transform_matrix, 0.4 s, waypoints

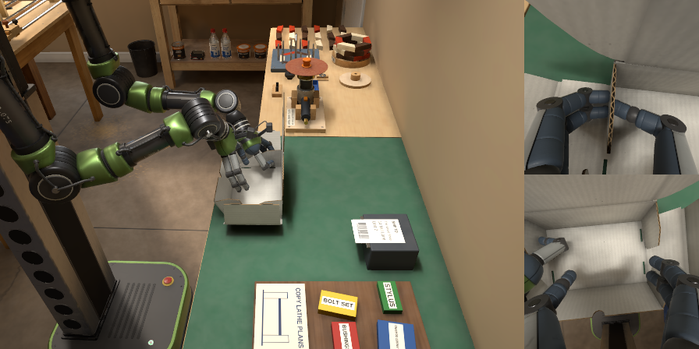R 518 1 96, 37 -5 -93, 0 -100 5, 101, tips 0 -60 145, 12 60 146, -12 57 147. L 597 142 16, 61 3 -79, 5 -100 0, 0, tips 0 6 125, 12 -9 129, -12 -9 130. Base. Camera 641 -872 813, -6 77 -64, 100 6 -3
right matrix: 0.931 0.003 0.366 0.518 0.021 -0.999 -0.047 0.001 0.366 0.051 -0.929 0.096; gripper: 0.101; thumb: 0.000 -0.060 0.145; index: 0.012 0.060 0.146; middle: -0.012 0.057 0.147
left matrix: 0.792 0.045 0.609 0.597 0.034 -0.999 0.030 0.142 0.610 -0.003 -0.793 0.016; gripper: 0.000; thumb: 0.000 0.006 0.125; index: 0.012 -0.009 0.129; middle: -0.012 -0.009 0.130
base: 0.000 0.000 0.000

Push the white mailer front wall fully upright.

right matrix: 0.928 -0.062 0.367 0.416 -0.070 -0.997 0.011 0.009 0.365 -0.036 -0.930 0.079; gripper: 0.089; thumb: 0.000 -0.049 0.146; index: 0.012 0.051 0.147; middle: -0.012 0.051 0.147
left matrix: 0.796 0.040 0.603 0.597 0.032 -0.999 0.024 0.140 0.604 0.000 -0.797 0.009; thumb: 0.000 -0.004 0.120; index: 0.012 0.003 0.123; middle: -0.012 0.003 0.124
